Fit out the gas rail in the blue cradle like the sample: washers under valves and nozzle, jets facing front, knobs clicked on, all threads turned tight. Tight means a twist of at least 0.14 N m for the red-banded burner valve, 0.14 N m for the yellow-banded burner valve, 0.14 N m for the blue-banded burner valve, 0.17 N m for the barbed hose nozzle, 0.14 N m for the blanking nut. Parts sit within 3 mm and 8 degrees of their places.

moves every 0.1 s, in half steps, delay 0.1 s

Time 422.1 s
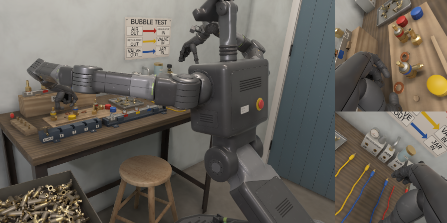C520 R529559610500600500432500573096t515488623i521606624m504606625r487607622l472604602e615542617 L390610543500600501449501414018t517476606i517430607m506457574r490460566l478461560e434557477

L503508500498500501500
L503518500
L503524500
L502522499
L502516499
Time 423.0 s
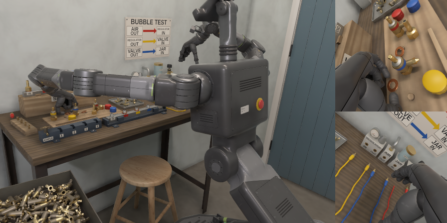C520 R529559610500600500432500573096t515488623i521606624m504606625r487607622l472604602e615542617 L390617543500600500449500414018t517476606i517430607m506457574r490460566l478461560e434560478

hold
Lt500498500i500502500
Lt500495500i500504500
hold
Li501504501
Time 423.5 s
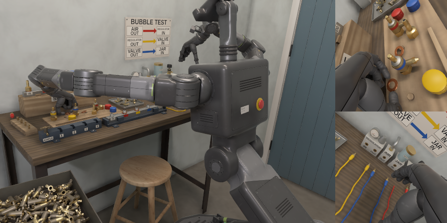C520 R529559610500600500432500573096t515488623i521606624m504606625r487607622l472604602e615542617 L390617543500600500449500414013t517473606i517433607m506457574r490460566l478461560e434560478

Lt501498500i501504501
Li501504501
L503498498t501498500i500505500
Lt500497500i500505500
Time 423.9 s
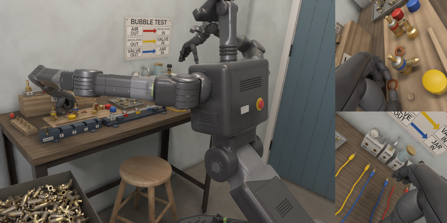C520 R529559610500600500432500573096t515488623i521606624m504606625r487607622l472604602e615542617 L390617543500600500449500414009t518471606i518437608m506457574r490460566l478461560e434560478

Lt500500499i500501500
Lt500498498i500503498m500500498r500500498l501500498
L502500499t500497498m500500497r500500497
Lt500496499i501504498m500500497l501500497
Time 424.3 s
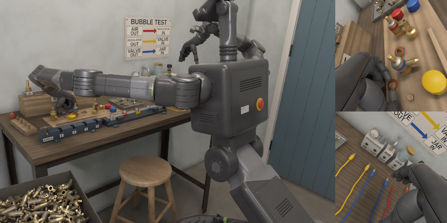C520 R529559610500600500432500573096t515488623i521606624m504606625r487607622l472604602e615542617 L390617543500600500449500414009t518471606i518437608m506456572r490460564l479461558e434560477

Lm500500497r500500497l501500497
Lm500500497r500500497
Lm500500497l500500498
Lm500500497r500500497l500499498
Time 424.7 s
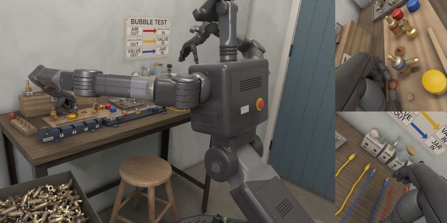C520 R529559610500600500432500573096t515488623i521606624m504606625r487607622l472604602e615542617 L390617543500600500449500414009t518470607i518437608m506456569r490460561l479461555e434560477

L502492499
L502486499m500500497r500499498l500499498
L502478499
L503474498
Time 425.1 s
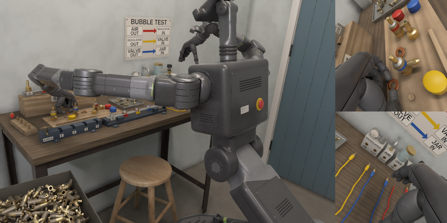C520 R529559610500600500432500573096t515488623i521606624m504606625r487607622l472604602e615542617 L390615543500600500449500414009t518470607i518437608m506456565r490459559l479460553e434559477

L504466499m500499499r500499499l500499499
L507454500500498500500
L520438503500496500500e498462477
L536428505500494500500e497452460
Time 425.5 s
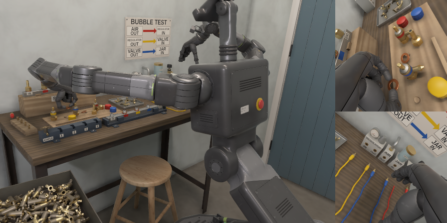C520 R529559610500600500432500573096t515488623i521606624m504606625r487607622l472604602e615542617 L391606544500600500450500414009t518470607i518437608m506455564r490459558l478459552e434554474

L564434512500490500500
L589450516500488500500
L612472519500486500500
L625488524500484500500e505476444
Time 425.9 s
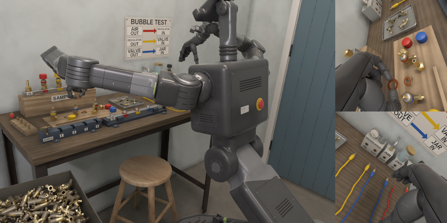C520 R529559610500600500432500573096t515488623i521606624m504606625r487607622l472604602e615542617 L407596547499600500457499410009t518470607i518437608m506455564r490459558l478459552e434547461

L635498527500484500500e506478458
L638498527502484499500e506474475
L635500524500484497500e506472491
L635496527502482499500
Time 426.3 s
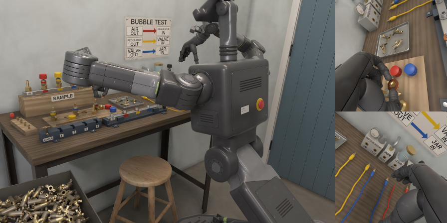C520 R529559610500600500432500573096t515488623i521606624m504606625r487607622l472604602e615542617 L434596553499600500468500405009t518470607i518437608m506455564r490459558l478459552e435541454

L634500525500482500500
L635498527500482500500e511452534
L628498524499484498500e515444546
L620500523500484497500e520442557
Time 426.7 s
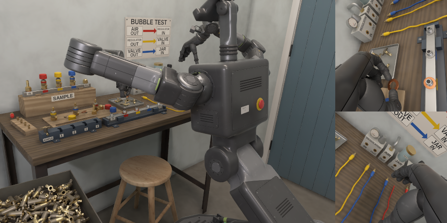C520 R529559610500600500432500573096t515488623i521606624m504606625r487607622l472604602e615542617 L461596558499600500479499402009t518470607i518437608m506455564r490459558l478459552e437532460

L606506518500486497500e520452560
L588514514500488500500
L559524509500492500500
L528534504502494499500
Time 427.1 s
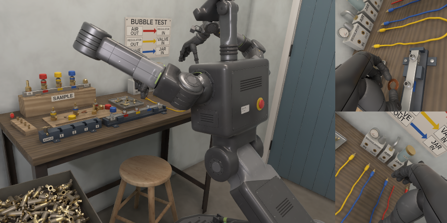C520 R530559610500600500432500573096t515488623i521606624m504606625r487607622l472604602e615542617 L479599561499600500487499401009t518470607i518437608m506455564r490459558l478459552e441524472

L508526501500496497500
hold
hold
L500498497
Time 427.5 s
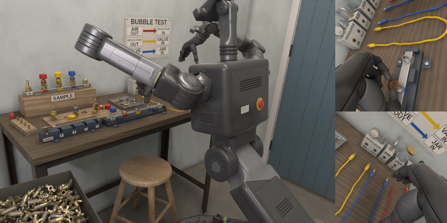C520 R529559610500600500432500573096t515488623i521606624m504606625r487607622l472604602e615542617 L480603562500600500488500401009t518470607i518437608m506455564r490459558l478459552e441526474

hold
L498502497
L495506496
L498510497
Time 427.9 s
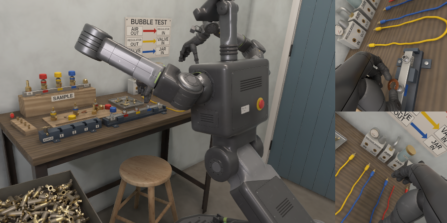C520 R530559610500600500432500573096t515488623i521606624m504606625r487607622l472604602e615542617 L480604562500600500488500401009t518470607i518437608m506455564r490459558l478459552e440526474

L500512497
L502512499
L500510500
L500508497
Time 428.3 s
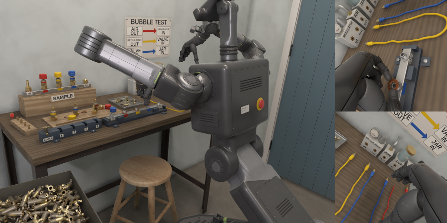C520 R530559610500600500432500573096t515488623i521606624m504606625r487607622l472604602e615542617 L480606562500600500488500401009t518470607i518437608m506455564r490459558l478459552e440528475

L500506493
L499504496
L500502500
L501506502
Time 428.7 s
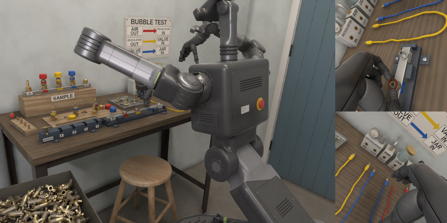C520 R530559610500600500432500573096t515488623i521606624m504606625r487607622l472604602e615542617 L480608562500600500488500401009t518470607i518437608m506455564r490459558l478459552e439529475

L502508499
L500506497
L499506496i500504499r499499499
Lt500499499i500502500r500499500
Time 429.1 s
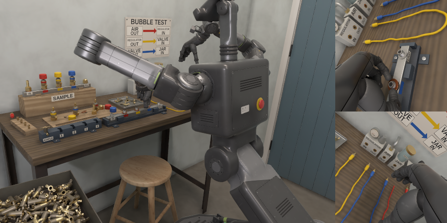C520 R529559610500600500432500573096t515488623i521606624m504606625r487607622l472604602e615542617 L480609562500600500488500401009t518470607i518437608m506455564r490458558l478459552e439530475

Lt500501500i500499500r500501500
Lr500501500
Lt500503500i500498499
Lt499505500i499495500m500501503r500500502l500501502
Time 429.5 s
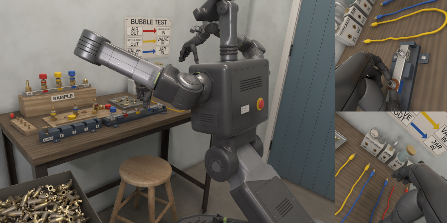C520 R529559610500600500432500573096t515488623i521606624m504606625r487607622l472604602e615542617 L480610561500600500488500401011t518472607i518436608m506455564r490459558l478459552e439530475

L502498499i499495500m500500506r500501504l501502503
Lm500500506l500502505
Lm500500506
Lm500501504r500500502l500500503
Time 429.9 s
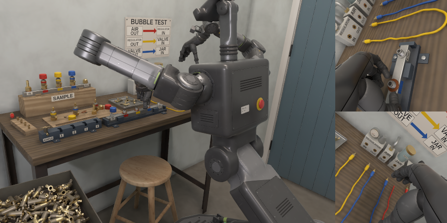C520 R530559610500600500432500573096t515488623i521606624m504606625r487607622l472604602e615542617 L480610562500600500488500401017t517476607i517431608m506456571r490460561l478461556e439530476

Lt500499500r500500502
Lm500500502r500500502l501500502
Lr500500502
Lr500500502
L499484498r500500502l500500501e504486495
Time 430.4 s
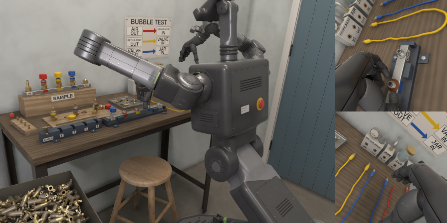C520 R530559610500600500432500573096t515488623i521606624m504606625r487607622l472604602e615542617 L480610562500600500488500401016t517475607i517431608m506456574r490460564l479461559e439530476

L496466498e507478490
L481452494503496500500e507474472
L458448491503492500500t500501500i500499500
L429456485500490500500
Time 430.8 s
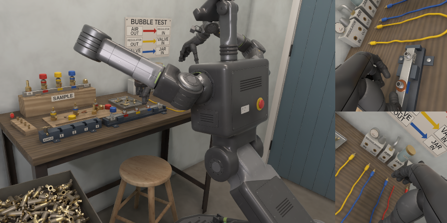C520 R530559610500600500432500573096t515488623i521606624m504606625r487607622l472604602e615542617 L476602561500600501491501400016t517475607i517431608m506456574r490460566l479461560e440526470

L404468482500488500500
L387484479500486500500t500501500
L378494476500484500500e484546442
L375498476500484500500
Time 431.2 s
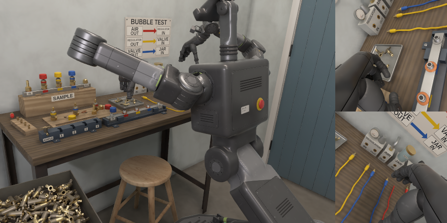C520 R529559610500600500432500573096t515488623i521606624m504606625r487607622l472604602e615542617 L454597557500600501500501400018t517476607i517430608m506456574r490460566l479461560e438530458

L375498476500484500500
L376496478498484501500
L379498478498484501500e497518482
L382506478500484500500e497516492
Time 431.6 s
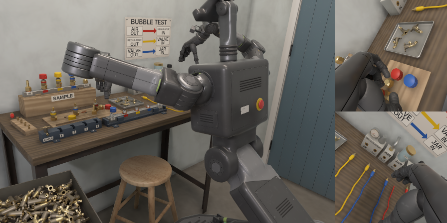C520 R529559610500600500432500573096t515488623i521606624m504606625r487607622l472604602e615542617 L428598553500600500512500401018t517476607i517430608m506456574r490460566l479461560e436537452

L390514480501484502500
L411530484501486502500
L434538489501490502500
L462542493
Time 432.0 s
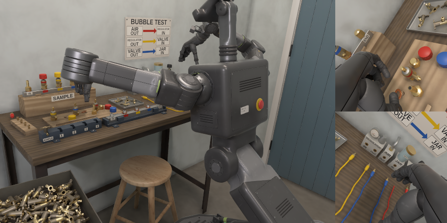C520 R529559610500600500432500573096t515488623i521606624m504606625r487607622l472604602e614542617 L409603550500600501521500402018t517476607i517430608m506456574r490460566l479461560e435542452

L482538496498496501500
L494524499
hold
L502500499501500502500
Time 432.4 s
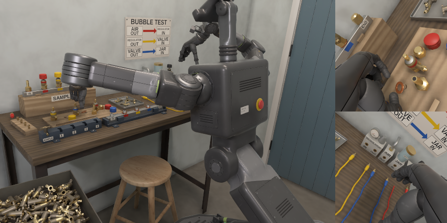C520 R529559610500600500432500573096t515488623i521606624m504606625r487607622l472604602e614542617 L406609549500600500523500403018t517476607i517430608m506456574r490460566l479461560e435544453

hold
hold
L504510499502500489500
L506522501504500479500
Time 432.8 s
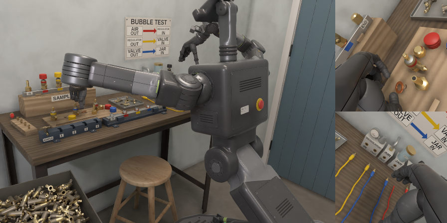C520 R529559610500600500432500573096t515488623i521606624m504606625r487607622l472604602e614542617 L407610549502600501523500403018t517476607i517430608m506456574r490460566l479461560e434545453

L503526500507500472500
L499520498507500472500
L497516500506500475500
L499512498506500478500
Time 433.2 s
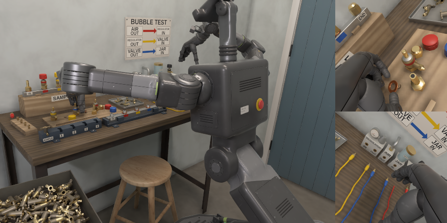C520 R529559610500600500432500573096t515488623i521606624m504606625r487607622l472604602e614542618 L407615549521598505523500403018t517476607i517430608m506456574r490460566l479461560e433552455

L500508500504500485500
L500504497
L502500499500500500500
hold
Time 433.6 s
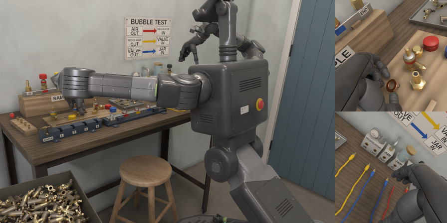C520 R529559610500600500432500573096t515488623i521606624m504606625r487607622l472604602e615542617 L407616549527596506523500403018t517476607i517430608m506456574r490460566l479461560e433555455

hold
Lt500497500i500503500
Lt501495500i501505500
hold
Li500505500
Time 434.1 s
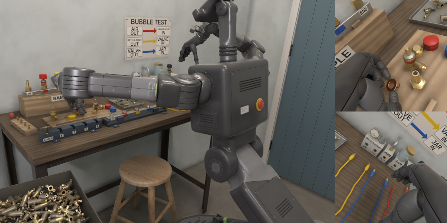C520 R529559610500600500432500573096t515488623i521606624m504606625r487607622l472604602e615542617 L407616549527596506523500403012t517472607i518434608m506456574r490460566l479461560e433554455

Li500505500
Lt500499500i500505500
Lt499502499i500501499
Lt500499498i501502498m500500498r500500498l500500498
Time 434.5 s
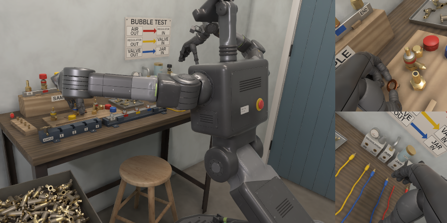C520 R529559610500600500432500573096t515488623i521606624m504606625r487607622l472604602e615542617 L407616550527596506523500403010t518472607i518437608m506456574r490460566l479461560e433554455

Lt500498498i501503498m500500497r500500497l501500497
Lt500496499i500504499m500500497
Li500504499m500500497r500500497l501499497
Lm500500497r500500497
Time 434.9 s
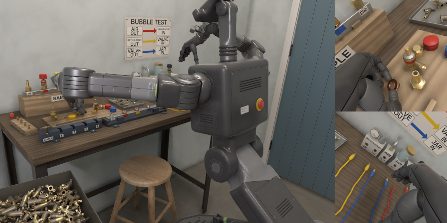C520 R529559610500600500432500573096t515488623i521606624m504606625r487607622l472604602e614542617 L407616549527596506523500403009t518471606i518437608m506456571r490460563l479461557e433554455

Li501505498m500500497l500500498
Lm500500497r500500497l500500498e501492504
L503492500
L503486500m500500497r500499498l500499498
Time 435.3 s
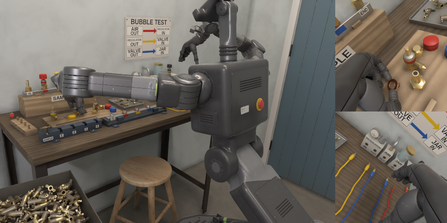C520 R529559610500600500432500573096t515488623i521606624m504606625r487607622l472604602e615542617 L407616549527596506523500403009t518471607i518437608m506456567r490460559l479460554e433553456

L502480499
L502474499
L506466498499500508500m500499499r499499499l500499499
L511458494496498515500
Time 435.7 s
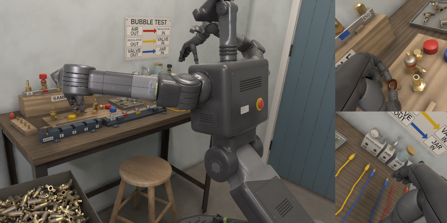C520 R529559610500600500432500573096t515488623i521606624m504606625r487607622l472604602e615542617 L407612549525597506523500403009t518471607i518437608m506456565r490459558l478459553e434551455

L528450484494496519500
L549450471494494519500
L574464455494490519500
L591482442493488518500
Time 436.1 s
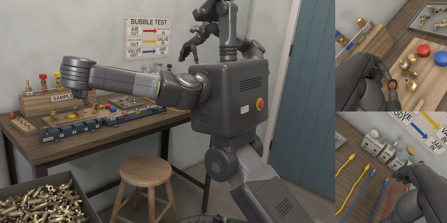C520 R529559610500600500432500573096t515488623i521606624m504606625r487607622l472604602e615542617 L416603544512599503527500404009t518471607i518437608m506455565r490459557l478459552e436544444

L602494436493488518500
L601498438493488518500
L588500447497488512500
L572498456498490504500
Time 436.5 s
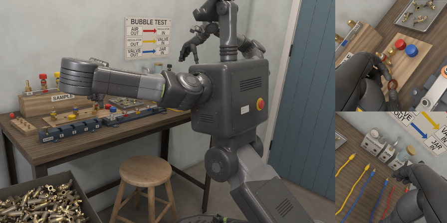C520 R529559610500600500432500573096t515488623i521606624m504606625r487607622l472604602e615542617 L435602532500600501536501407009t518471607i518437608m506455565r490459557l478459552e441545430

L554498465499494498500
L540498473499496498500
L524498485
L511498494
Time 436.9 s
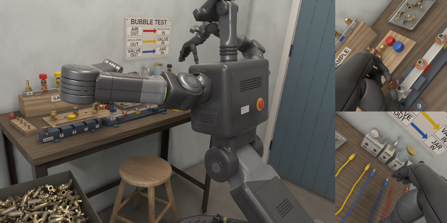C520 R529559610500600500432500573096t515488623i521606624m504606625r487607622l472604602e615542617 L443602526500600500539500408009t518471607i518437608m506455565r490459557l478459552e443547425

hold
hold
hold
L500504497
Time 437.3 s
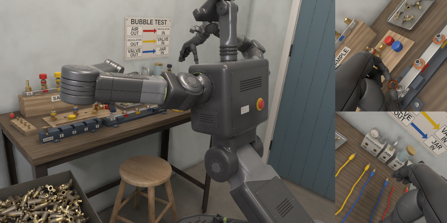C520 R529559610500600500432500573096t515488623i521606624m504606625r487607622l472604602e614542617 L443602526500600500539500408009t518471607i518437608m506455565r490459557l478459552e443547425

L499510498
L499514498
L500512500
L503510500
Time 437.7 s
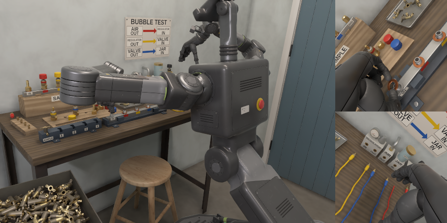C520 R529559610500600500432500573096t515488623i521606624m504606625r487607622l472604602e615542617 L443605526500600500539500408009t518471607i518437608m506455565r490459557l478459552e443548425

L503508500
L503506498
L504506495e499510496
L502504499e497510500
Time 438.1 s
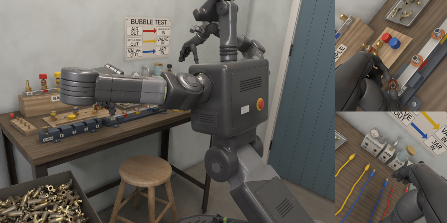C520 R529559610500600500432500573096t515488623i521606624m504606625r487607622l472604602e615542617 L443607526500600500539500408009t518471607i518437608m506455565r490459557l478459552e442549425

L500504503
L501506502
L502506499
L502506496
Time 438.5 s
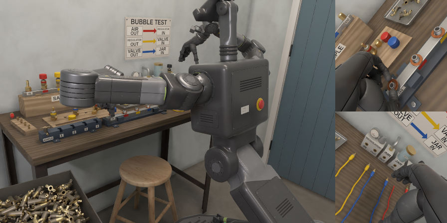C520 R529559610500600500432500573096t515488623i521606624m504606625r487607622l472604602e615542617 L443608526500600500539500408009t518471607i518437608m506455565r490459557l478459552e442550426

L502506496t500499499i501504499r500499500
L502504499i500501500
Lt500501500i500499500r500501500
Lt500502500r500501500
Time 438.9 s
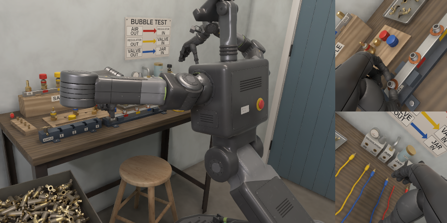C520 R529559610500600500432500573096t515488623i521606624m504606625r487607622l472604602e615542617 L443610526500600500539500408009t518471606i518437608m506455565r490458557l478459552e442550426

Lt500503500i500498499
Lt499505500i499494499m500501503r500500502l500501502
Lt499503500m500501506r500501504l501502503
Lm500500506l501503503
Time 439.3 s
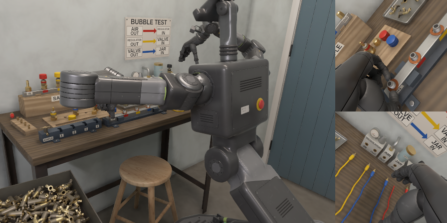C520 R529559610500600500432500573096t515488623i521606624m504606625r487607622l472604602e615542617 L443610526500600500539500408016t517475606i517432607m506456567r490459559l478460554e442550426

Li500499500m500500506l501502503
Lr500500502l501501503
Lr500500502
Lm500500501r500500502
Lm500500501r500500502l500500501
